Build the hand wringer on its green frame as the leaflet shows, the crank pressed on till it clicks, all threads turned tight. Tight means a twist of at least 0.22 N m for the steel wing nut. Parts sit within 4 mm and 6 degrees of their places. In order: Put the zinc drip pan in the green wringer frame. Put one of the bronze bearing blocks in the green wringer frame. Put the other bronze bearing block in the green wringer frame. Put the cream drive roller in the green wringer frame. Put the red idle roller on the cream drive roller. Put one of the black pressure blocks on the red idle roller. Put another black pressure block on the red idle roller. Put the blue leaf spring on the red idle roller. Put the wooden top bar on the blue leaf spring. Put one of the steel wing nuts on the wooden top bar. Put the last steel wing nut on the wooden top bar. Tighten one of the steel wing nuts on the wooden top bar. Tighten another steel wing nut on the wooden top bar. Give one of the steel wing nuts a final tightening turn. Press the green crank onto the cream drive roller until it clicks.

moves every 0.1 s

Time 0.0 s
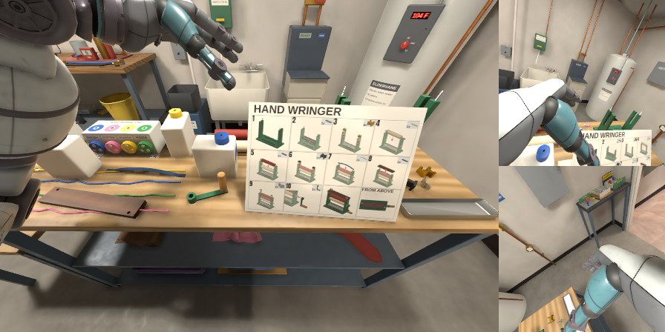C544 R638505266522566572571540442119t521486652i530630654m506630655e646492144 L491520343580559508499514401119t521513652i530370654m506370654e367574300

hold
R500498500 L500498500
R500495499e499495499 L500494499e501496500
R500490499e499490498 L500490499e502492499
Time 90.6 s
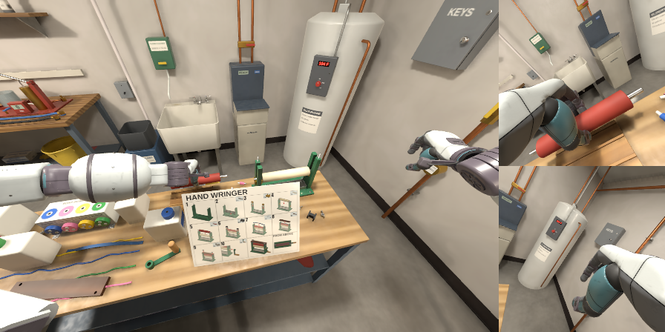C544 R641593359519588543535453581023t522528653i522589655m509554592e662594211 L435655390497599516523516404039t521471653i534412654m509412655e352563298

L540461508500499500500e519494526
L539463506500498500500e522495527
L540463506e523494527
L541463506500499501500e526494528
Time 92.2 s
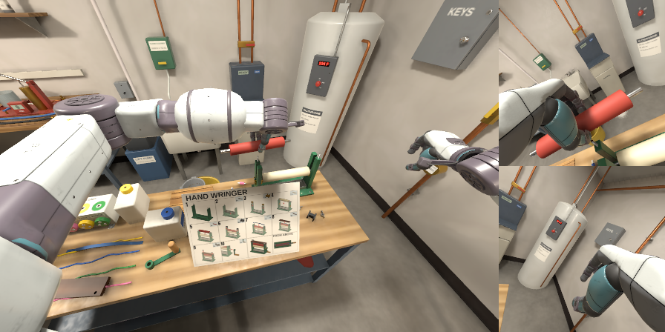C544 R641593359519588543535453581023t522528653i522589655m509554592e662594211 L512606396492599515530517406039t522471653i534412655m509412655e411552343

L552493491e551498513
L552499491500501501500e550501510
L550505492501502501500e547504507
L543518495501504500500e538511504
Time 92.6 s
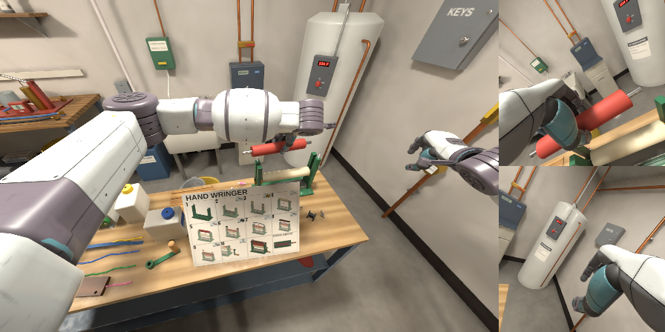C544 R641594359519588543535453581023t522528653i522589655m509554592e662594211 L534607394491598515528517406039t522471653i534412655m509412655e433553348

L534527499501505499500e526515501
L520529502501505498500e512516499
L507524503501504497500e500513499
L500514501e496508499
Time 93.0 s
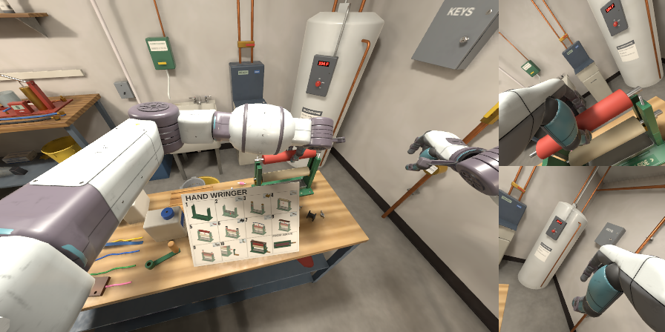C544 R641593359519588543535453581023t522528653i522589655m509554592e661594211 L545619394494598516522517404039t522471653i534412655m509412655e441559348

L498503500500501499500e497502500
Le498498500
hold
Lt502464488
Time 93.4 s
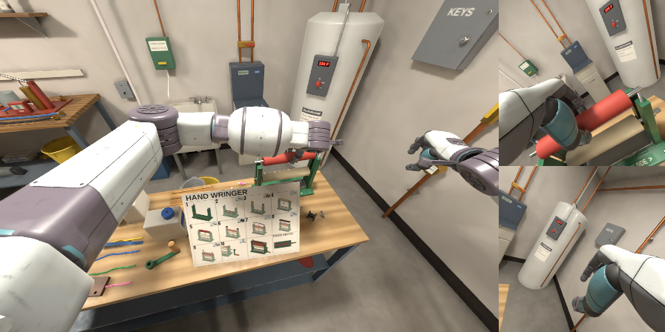C544 R641593359519588543535453581023t522528653i522589655m509554592e662594211 L545620394495599516521517404039t522471653i534412655m509412655e440560348

hold
hold
L498497499
L499497499
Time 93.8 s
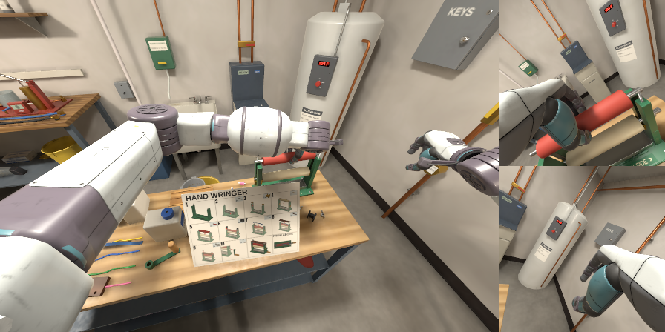C544 R641593359519588543535453581023t522528653i522589655m509554592e662594211 L545620394495599516521517404039t522471653i534412654m509412655e440560348

hold
hold
L500501500
L501505500500500499500
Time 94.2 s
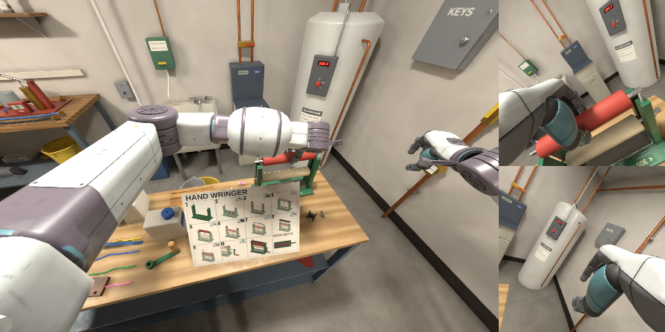C544 R641593359519588543535453581023t522528653i522589655m509554592e662594211 L545621394495599516521517404039t522471653i534412654m509412655e440560348

L500506499
L500504499
hold
hold
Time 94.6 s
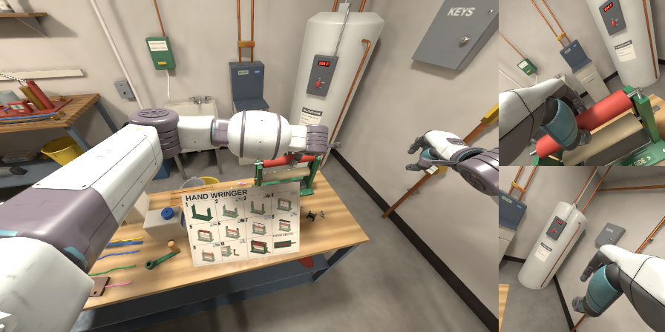C544 R641593359519588543535453581023t522528653i522589655m509554592e662594211 L545624394496599516522517404039t522471653i534412654m509412655e440562347

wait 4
L500498499
hold
hold
hold
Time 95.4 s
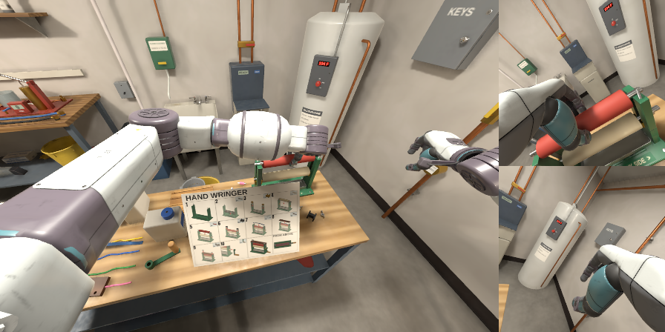C544 R641593359519588543535453581023t522528653i522589655m509554592e662594211 L545624394496599516522517404039t522471653i534412654m509412655e440562347

L500507499e501502499
L500517499e502508498
L500523499e502511498
L500520499e501511498
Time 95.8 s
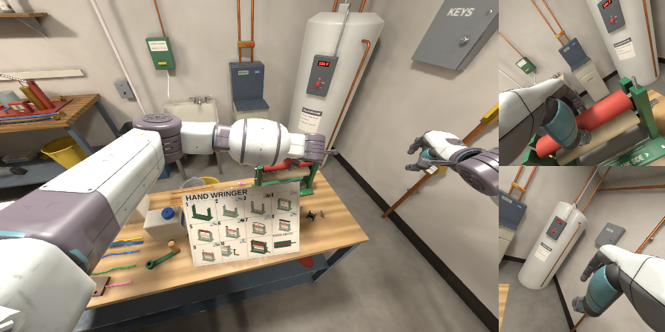C544 R641594359519588543535453581023t522528653i522589655m509554592e662594211 L545632394496599516522517404039t522471653i534412654m509412655e440566347

L500515499e501508499
L500509499e501505499
L500504499e500502500
Le500499500
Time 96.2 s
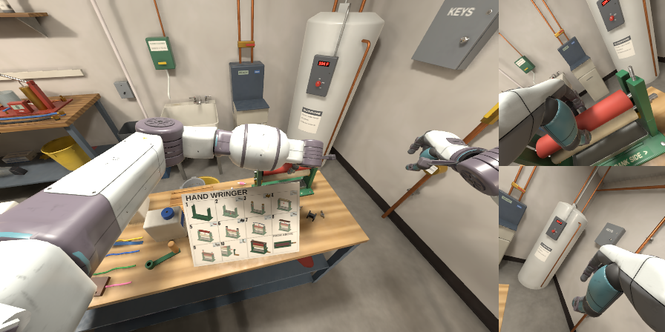C544 R641593359519588543535453581023t522528653i522589655m509554592e662594211 L545637394496599516522517404039t521471653i534412654m509412655e441569346

hold
hold
hold
L500500499t502472492i499513497m500513496
Lt501490498i500505499m500504499
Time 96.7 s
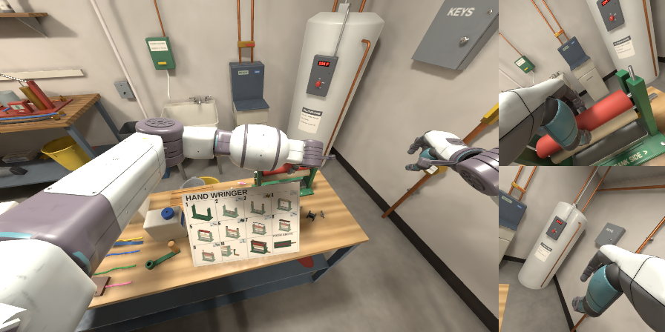C544 R641593359519588543535453581023t522528653i522589655m509554592e662594211 L545637394496599516522517404039t521471653i534412655m509412655e441569346

L500499499t500501500i500499500m499500500
Lm499500500
Lt500501500m500499500
Li500499500
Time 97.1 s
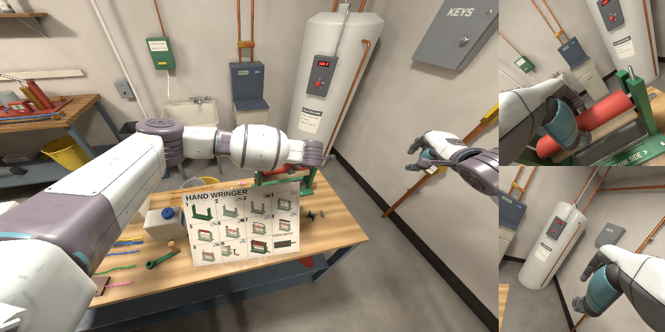C544 R641594359519588543535453581023t522528653i522589655m509554592e662594211 L545637394496599516522517404044t522474653i534410655m509410655e441569346

Lt500502500i500497500m500497500
Lt500507500i500493500m500494499
Lt500510500i500492500m500492499
Lt500506500i500495500m500495500
Li500499500
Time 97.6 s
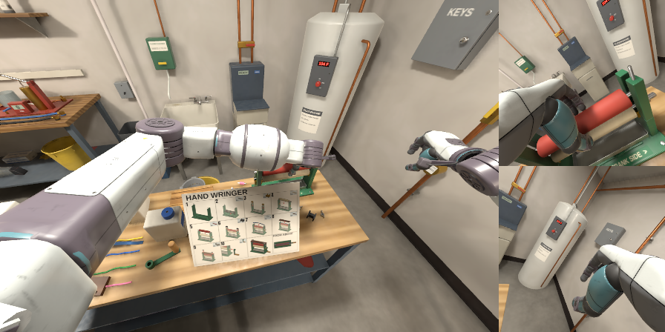C544 R641594359519588543535453581023t522528653i522589655m509554592e662594211 L545637394496599516522517404059t522482653i534402655m509402654e441569346

hold
L500498500
L501490499t500499500
L501481498
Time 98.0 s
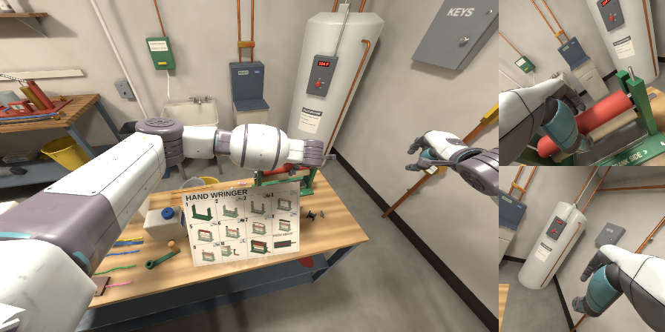C544 R641593359519588543535453581023t522528653i522589655m509554592e662594211 L545635394496599516522517404059t521482653i534403655m509402655e441568347

L501475497e500485503
L500473496e500483503
L500475497
L500482498
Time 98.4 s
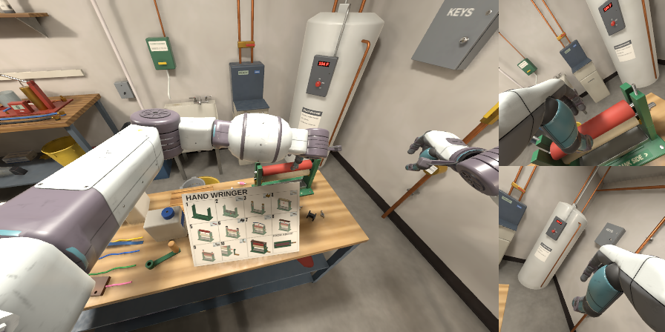C543 R641593359519588543535453581023t522528653i522589655m509554592e662594212 L545624393496599517522517404058t522481653i534403655m509402655e440562348

L500490499
hold
hold
hold
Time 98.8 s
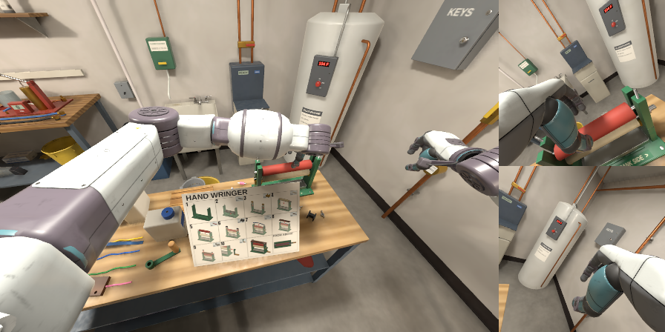C544 R641594359519588543535453581023t522528653i522589655m509554592e662594211 L545622392496599516522517404058t522481653i534403655m509402655e440561348

hold
Lt500501500i500499500m500501499
Lt500506501i498493501m500511495
Lt500517501i494481501m498531478
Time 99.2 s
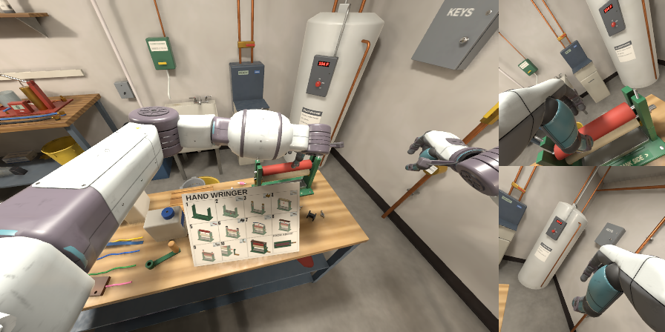C544 R641593359519588543535453581023t522528653i522589655m509554592e662594211 L545622392496599516522517404059t521483654i533401655m509405653e440561348

Lt500526500i494473500m499540455
Lt500526498i493477498m501529449
Li493487497m502512464
Lm501503487
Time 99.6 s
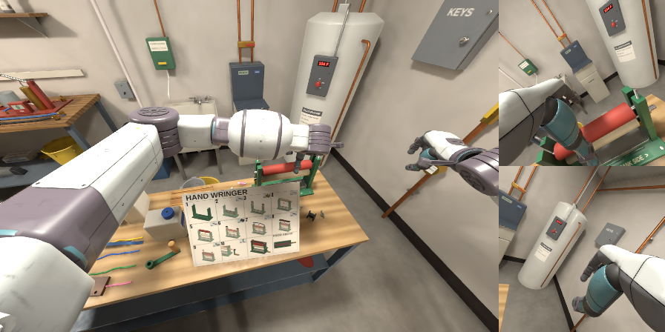C544 R641593359519588543535453581023t522528653i522589655m509554592e662594211 L545622392496599516522517404083t521512652i525371653m508445599e440561348

Lm500500494
hold
L499500500t500495501i500501500
L487499498500497500500t500491501i500505501
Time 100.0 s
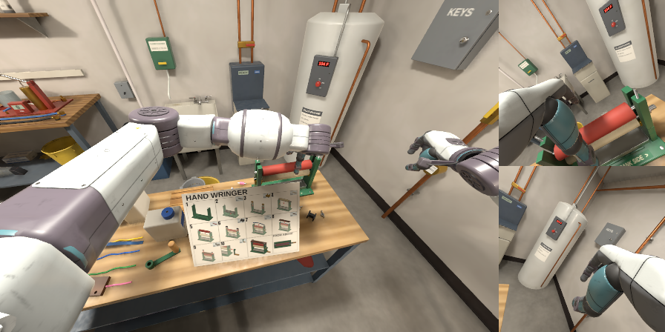C544 R641593359519588543535453581023t522528653i522589655m509554592e662594211 L545622392496599516522517404084t521512652i522371653m508445593e440561348

L472498495501494499500t500488501i499507501e478499498
L459497492503492497500t500489500i499509501e466500496
L451496490504491496500t500489500i500510500e458502494
L447497489504490496500t500489500i500510500e455504491
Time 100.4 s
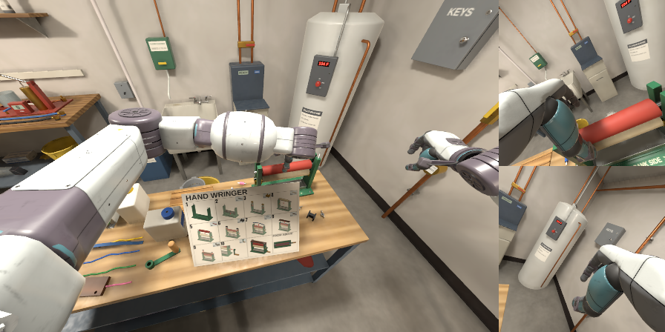C544 R641593359519588543535453581023t522528653i522589655m509554592e662594211 L529621389498598520533520408063t522498653i521383654m508445593e426562346

L447497490505490496500t500489500i500510500e455504489
L448497490506490495500t500489500i500510500e455503486
L448500489506490496500t500489500i500511500e455504484
L448498491505490496500t500491500i500511500e456503483
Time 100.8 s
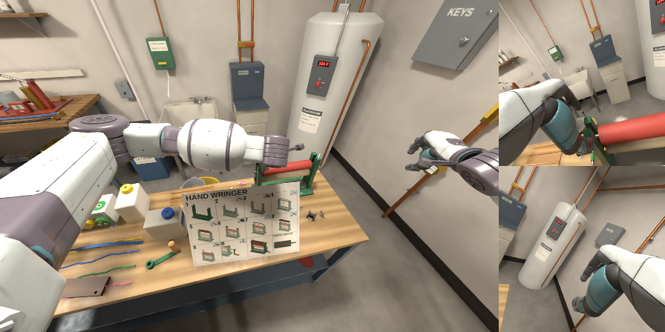C544 R641593359519588543535453581023t522528653i522589655m509554592e662594211 L507619384502596529547525415043t521484653i522396654m508445593e406564340

L447499492504491497500t500498500i500506500e457502481
L447500492503491497500t500498500i500505500e457501479
L447499493501490498500t500502500i500501500e459498478
L447500494500490499500t500494500i501508500m500500498e461497477
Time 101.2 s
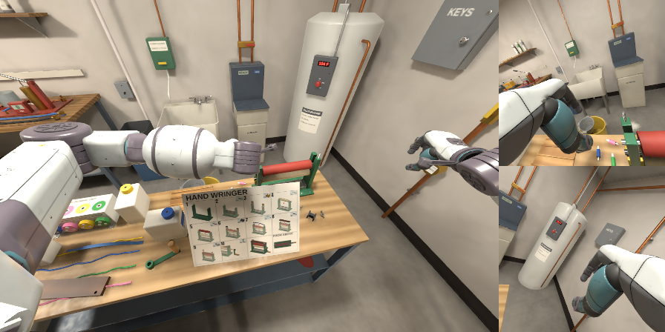C544 R641593359519588543535453581023t522528653i522589655m509554592e662594211 L484619381502594533560526424036t522480653i521403654m508445593e387564330

L449499494499491499500t500501500i500501500m500501500e462496475
L449499495499491499500t500499500i500501500e463495474
L448500496499491499500t499500500m500500501e464494472
L448501495498491499500t500499500e465494471
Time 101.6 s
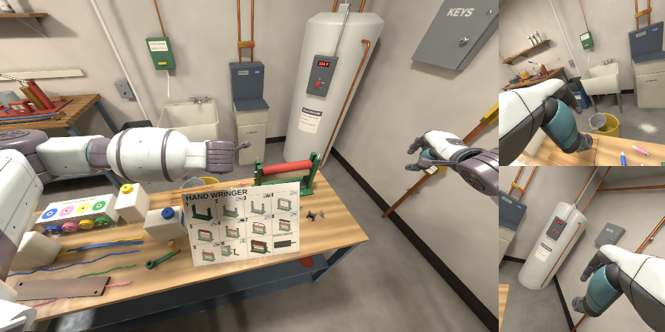C544 R641594359519588543535453581023t522528653i522589655m509554592e662594211 L461619378500594533570524433033t521479653i522405654m508446593e370562319

L447500495498491499500e466493469
L447501495499491499500e467493467
L448501496500491499500e470491467
L448501496500491499500
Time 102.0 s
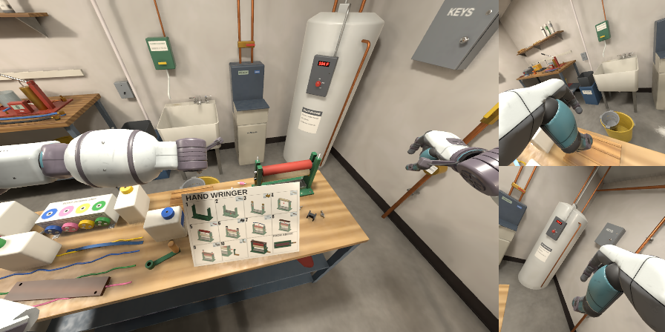C544 R641593359519588543535453581023t522528653i522589655m509554592e662594211 L438619375498595531579521442033t521479653i522405654m508446593e356558304

L448501496500491499500
L448501497501491499500
L448501497501490499500
L448503497501490499500e480489467
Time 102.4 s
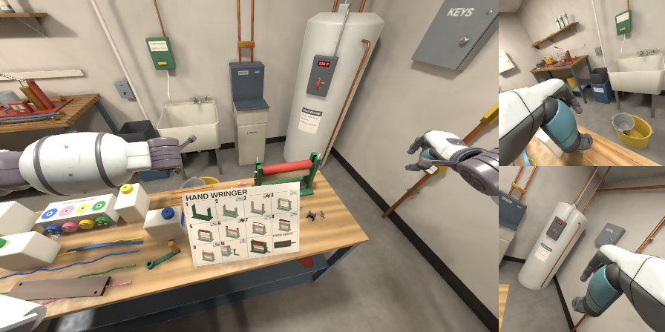C544 R641593359519588543535453581023t522528653i522589655m509554592e662594211 L415619373495595532587520454033t521479653i522405654m508446593e345555288

L448502498502490499500
L448502498502490499500
L447503498502490499500
L448503499502490499500
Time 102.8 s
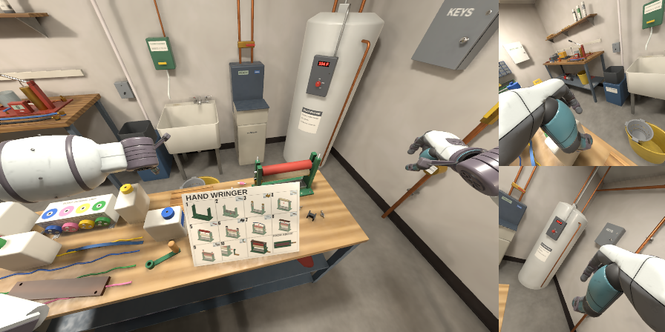C544 R641593359519588543535453581023t522528653i522589655m509554592e662594211 L392620372492594533593519468033t521479653i522405654m508446593e337551274

L448503499503489499500
L448503499503489499500
L448503500504489499500
L448504500504489500500
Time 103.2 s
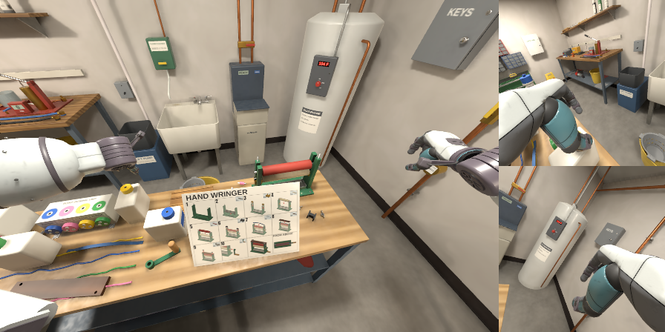C544 R641593359519588543535453581023t522528653i522589655m509554592e662594211 L369622372489593536597518484033t521479653i522405654m508446593e333548262

L449504501504489500500
L449504502505488500500
L451505501505488501500
L468503500503493501500
